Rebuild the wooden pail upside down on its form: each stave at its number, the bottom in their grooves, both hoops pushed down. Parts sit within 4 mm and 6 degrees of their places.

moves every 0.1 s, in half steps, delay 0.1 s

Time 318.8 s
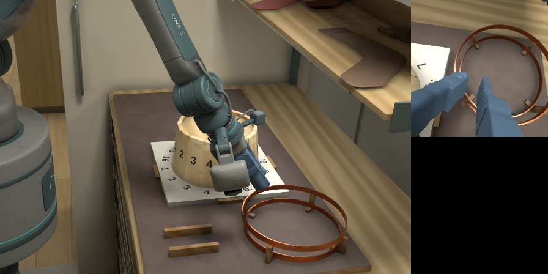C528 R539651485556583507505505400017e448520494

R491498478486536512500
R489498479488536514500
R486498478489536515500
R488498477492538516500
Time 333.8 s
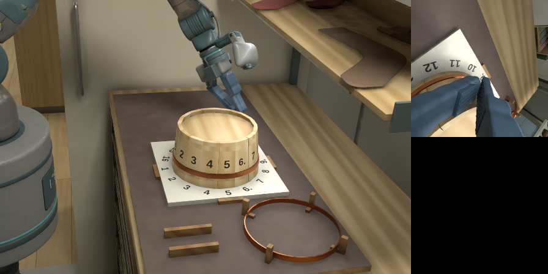C528 R531641563552581474565442450002e442522548

R464424430511464489500
R461446417507462495500
R458464409505462502500
R455482402503462507500
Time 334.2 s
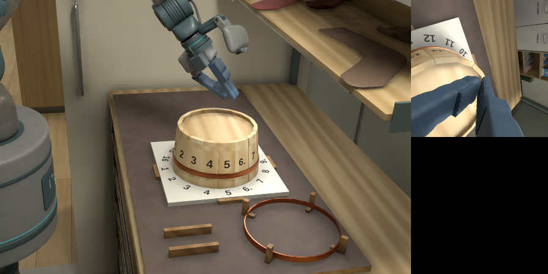C528 R524627549561579494572441464002e427506531

R455494402499464509500
R460506419498472510500
R472512443498480510500
R477516455498484510500
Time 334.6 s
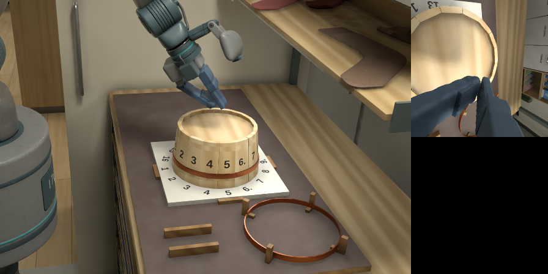C528 R516626531556583507582446482002e419500518

R477516455498484510500
R469522446497482514500
R460536430498476520500
R455554423497472525500
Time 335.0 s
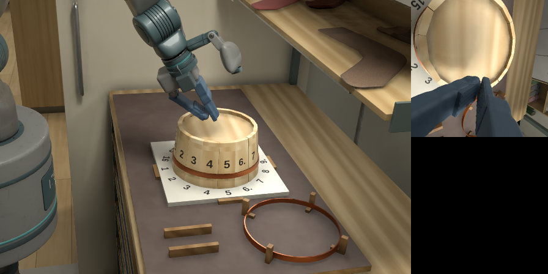C528 R511630521548587513588453493002e419500513

R455564428498470527500
R457576449499472529500
R459584469501474528500
R468580492501478523500
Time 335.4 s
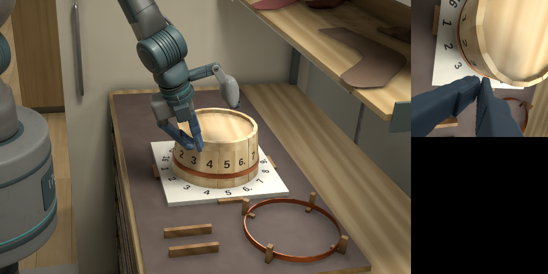C528 R502644508527594520595470512002e428505504

R480564509501484517500
R490538513500492511500
hold
hold
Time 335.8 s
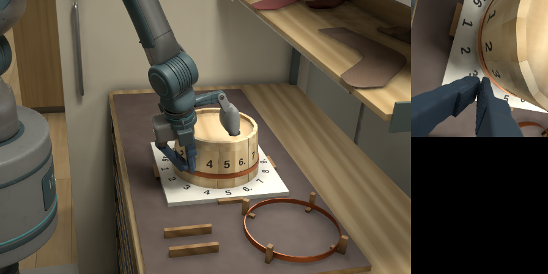C528 R499656509514596523596481521002e440512502

R499496503
hold
R502500504
R503508507499500498500
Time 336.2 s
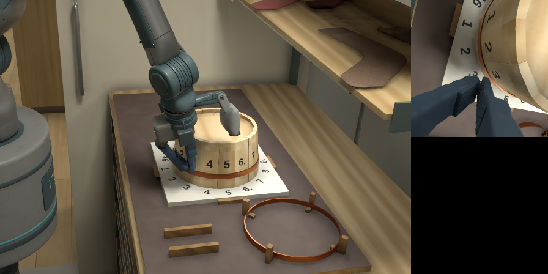C528 R499656509514596523596481521002e440512502

R507516512
R505518513501498497500
R503514507
R499512503
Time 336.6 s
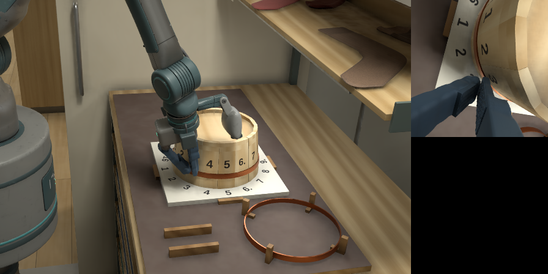C528 R500659511515596523595480522002e443514502

R498510501
R498508501
R496508502
R496506502
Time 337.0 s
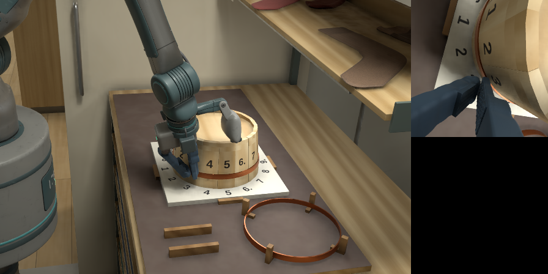C528 R500661510515596524595479522002e445516502

hold
hold
hold
R496492502
R495484498
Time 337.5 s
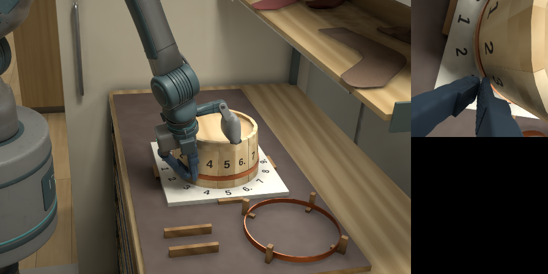C528 R500662510515596523595479522002e445516502

R494470496
R493462494500502500511
R497466493501514497500
R501480491502526495500
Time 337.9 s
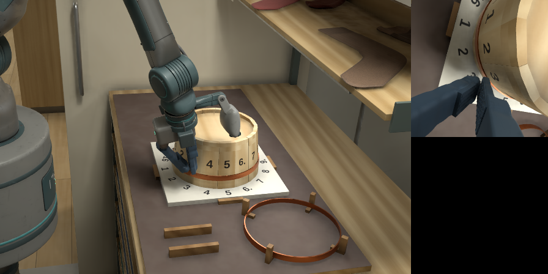C528 R499657509516596523596479521002e442513502

R504490490504534494500
R505494487504538494500
R508494484502540495500
R509494481500540496500
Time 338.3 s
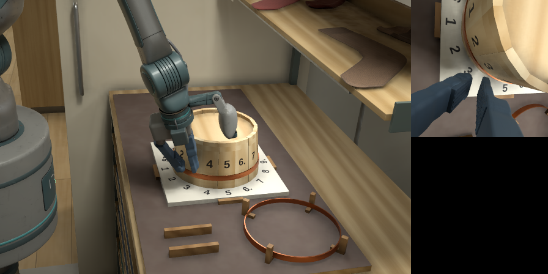C528 R501655507525595521597475497013e438511501

R511496480500540494500
R510498478500540494500
R510498478498540496500
R512498478497542497500
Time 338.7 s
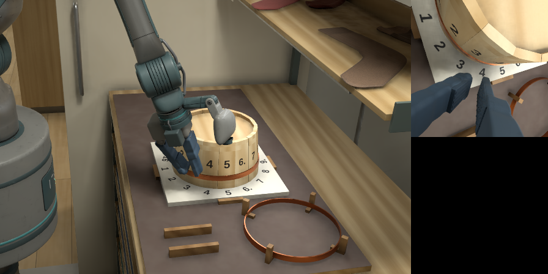C528 R503654503533593513591472470013e437510502

R514498477497542497500
R511500476497540497500
R509500481497530497500
R505500487495522498500
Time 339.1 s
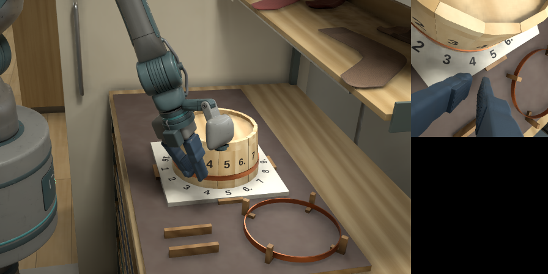C528 R506654498537593502578470446013e438510503

R502500490497516499500
R504500490497516499500
R504500490497518499500
R508500484496528500500
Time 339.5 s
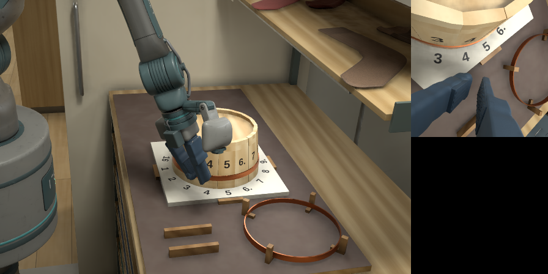C528 R508655495537593495571468437013e438511504

R510500478496536502500
R513500475496540502500
R513502475496540502500
R511502476494540502500
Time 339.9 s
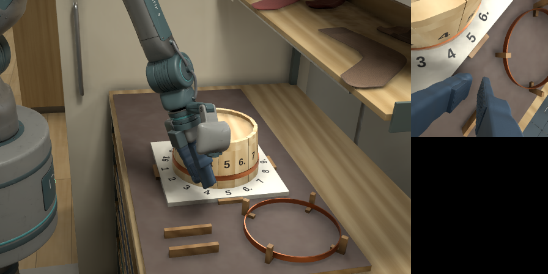C528 R511655491534593484554467422013e441512505

R511502476494542502500
R513500475496542502500
R513500475498540501500
R513500475498540501500
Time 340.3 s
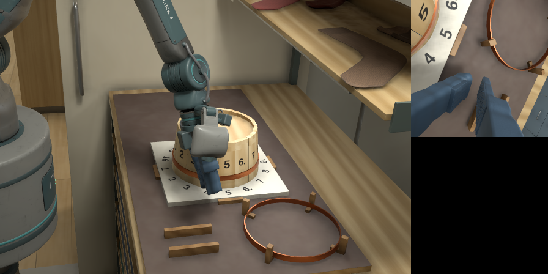C528 R514656485527593473530466411013e445515507

R513502475496540502500
R513502475497542503500
R514500477499540503500
R511500476501540502500
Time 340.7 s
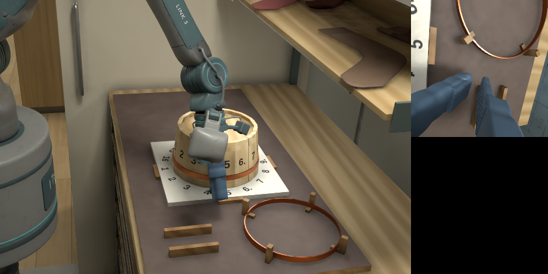C528 R517657480516593466503465406013e450519506

R511500476501540502500
R513502475501542502500
R514502477501542502500
R514502477503540501500
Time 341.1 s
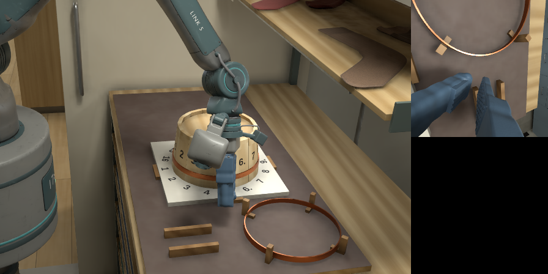C528 R520658475505593464477466409013e454524505

R514502477503540503500
R514502477503540503500
R514502477503540503500
R516502476505540502500
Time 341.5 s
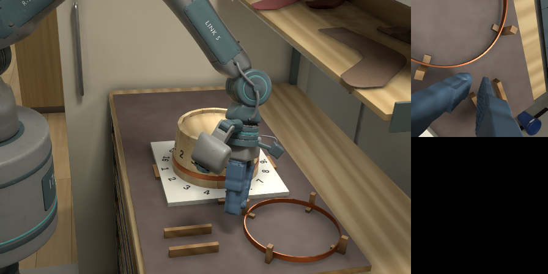C528 R523659470493594467453467418013e459530501

R516502476505540502500
R518504475505540502500
R516504476505540502500
R518504475508540503500
